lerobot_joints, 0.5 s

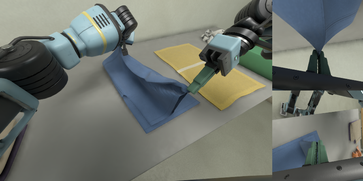R joints 128 56 -75 110 -43 88 -145, 409 -170 173, -37 57 -74, -28 69 67, 5. L joints 129 -3 -89 40 51 -72 45, 801 58 123, 70 21 -69, -4 97 25, 4. Torso joints 282. Base. Head -3 49. Camera 229 -4 379, 66 -3 -75, -5 -100 0
{"right_j1.pos": 128.2, "right_j2.pos": 56.2, "right_j3.pos": -74.9, "right_j4.pos": 109.9, "right_j5.pos": -43.3, "right_j6.pos": 87.7, "right_j7.pos": -144.7, "right_grip.pos": 4, "left_j1.pos": 129.4, "left_j2.pos": -3.1, "left_j3.pos": -88.9, "left_j4.pos": 40.3, "left_j5.pos": 50.8, "left_j6.pos": -71.8, "left_j7.pos": 45.4, "left_grip.pos": 4, "t1.pos": 281.8, "forward.pos": 0.0, "left.pos": 0.0, "turn_left.pos": 0.0, "pan.pos": -2.9, "tilt.pos": 48.8}

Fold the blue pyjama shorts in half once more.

{"right_j1.pos": 126.4, "right_j2.pos": 57.9, "right_j3.pos": -74.9, "right_j4.pos": 109.5, "right_j5.pos": -44.4, "right_j6.pos": 88.0, "right_j7.pos": -147.5, "right_grip.pos": 6, "left_j1.pos": 128.5, "left_j2.pos": -3.6, "left_j3.pos": -89.1, "left_j4.pos": 40.0, "left_j5.pos": 50.1, "left_j6.pos": -70.2, "left_j7.pos": 45.0, "left_grip.pos": 5, "t1.pos": 281.7, "forward.pos": 0.0, "left.pos": 0.0, "turn_left.pos": 0.0, "pan.pos": -2.8, "tilt.pos": 48.8}
